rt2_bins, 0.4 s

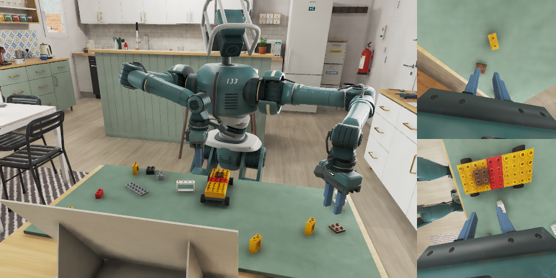R 388 42 114, 1 1 -100, 96 27 1, 43. L 444 483 87, -1 1 -100, -73 -68 0, 29. Base. Camera 1196 424 546, -86 -37 -36, -40 92 1

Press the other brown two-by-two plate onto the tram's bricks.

0 140 55 126 128 128 141 149 127 141 102 128 128 128 187 128 128 128
